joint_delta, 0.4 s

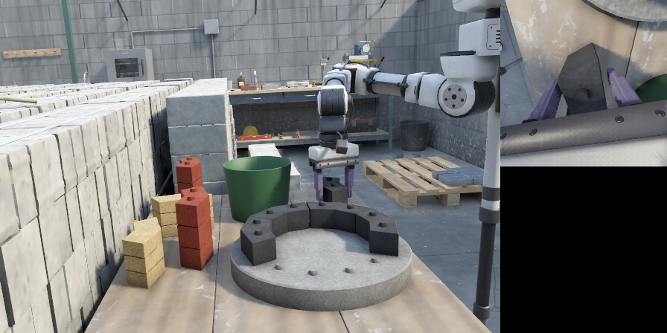R joints 42 98 -92 132 -86 83 -27, 568 143 70, 0 0 -100, 89 45 0, 67. Torso joints 607. Base. Camera 558 1240 389, 19 -96 -22, -98 -18 -5

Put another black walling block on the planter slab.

R500500498501497498501470 B500500500
